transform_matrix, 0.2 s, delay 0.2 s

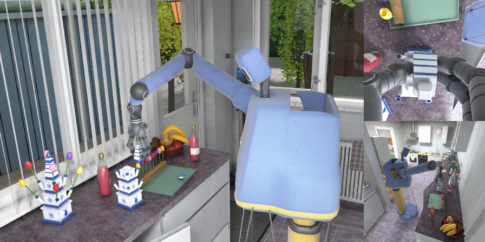R 715 -98 1201, 0 -1 -100, -94 34 0, 34, tips 0 -28 176, 15 28 177, -15 28 177. Base. Camera -47 1626 1950, 27 -92 -29, -96 -27 -5
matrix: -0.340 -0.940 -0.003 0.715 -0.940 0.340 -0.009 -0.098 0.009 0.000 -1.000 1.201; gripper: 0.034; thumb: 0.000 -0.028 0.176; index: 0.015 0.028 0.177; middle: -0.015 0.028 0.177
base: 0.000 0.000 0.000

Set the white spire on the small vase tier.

matrix: -0.351 -0.936 -0.001 0.756 -0.936 0.351 -0.002 -0.035 0.002 0.000 -1.000 1.209; gripper: 0.019; thumb: 0.000 -0.016 0.172; index: 0.015 0.019 0.175; middle: -0.015 0.019 0.175
